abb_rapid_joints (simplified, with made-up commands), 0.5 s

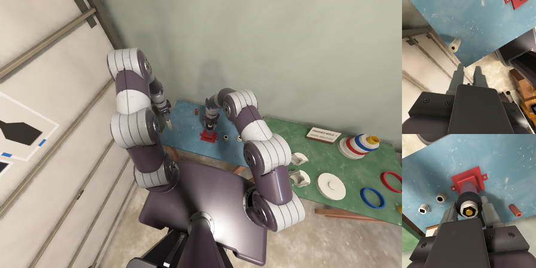R joints -34 55 19 68 0 37 -136, 463 87 843, 1 0 -100, 16 99 0, 52. L joints 26 26 32 93 1 29 -71, 406 356 914, 0 -1 -100, -70 -71 1, 24. Torso joints 737. Base. Head 16 62. Camera 5 19 1594, 45 13 -88, 27 -96 0
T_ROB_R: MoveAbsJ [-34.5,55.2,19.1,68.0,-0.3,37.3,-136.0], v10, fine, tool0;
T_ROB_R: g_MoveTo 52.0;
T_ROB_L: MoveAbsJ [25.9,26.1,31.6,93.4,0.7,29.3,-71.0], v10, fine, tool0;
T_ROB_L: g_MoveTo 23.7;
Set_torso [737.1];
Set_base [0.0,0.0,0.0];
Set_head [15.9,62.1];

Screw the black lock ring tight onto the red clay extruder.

T_ROB_R: MoveAbsJ [-34.7,55.3,19.4,67.5,-0.6,37.8,-71.7], v10, fine, tool0;
T_ROB_R: g_MoveTo 36.6;
Set_base [0.0,0.1,0.0];
Set_head [15.8,61.9];
